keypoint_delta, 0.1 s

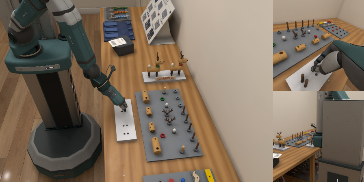R -40 821 725, 36 89 26, 52 4 -85, 0, tips 15 33 126, 16 53 126, 7 43 70. Base. Camera 1707, 1 71 71, 100 -2 0

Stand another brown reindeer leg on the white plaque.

R501488500495499507504500492t500493499i498511500m500500501 B500500500
